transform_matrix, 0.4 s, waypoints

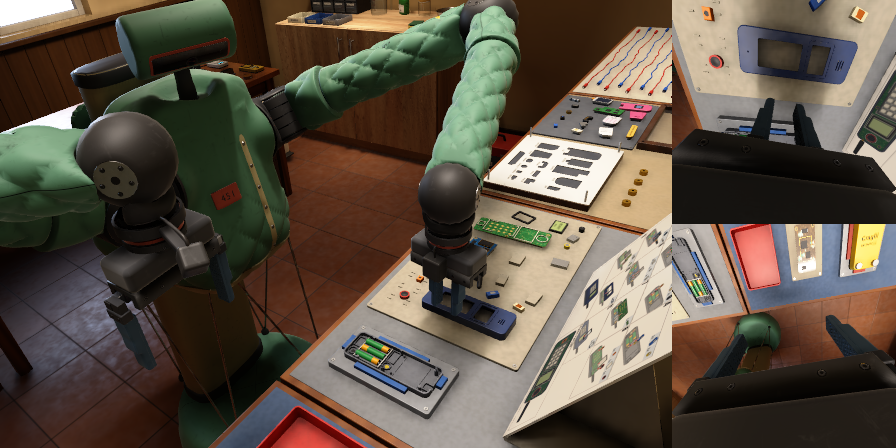R 529 -438 260, 0 0 -100, 0 -100 0, 110. L 684 -75 68, -1 0 -100, 98 -17 -1, 28. Camera 954 -671 659, -53 65 -54, 81 57 -11
right matrix: 1.000 0.001 -0.002 0.529 0.001 -1.000 0.002 -0.438 -0.002 -0.002 -1.000 0.260; gripper: 0.110
left matrix: 0.175 0.985 -0.005 0.684 0.985 -0.175 -0.001 -0.075 -0.002 -0.005 -1.000 0.068; gripper: 0.028

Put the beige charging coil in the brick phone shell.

right matrix: 1.000 0.002 -0.002 0.529 0.002 -1.000 0.002 -0.438 -0.002 -0.002 -1.000 0.260
left matrix: 0.308 0.951 0.004 0.765 0.951 -0.308 0.001 0.027 0.002 0.004 -1.000 0.048
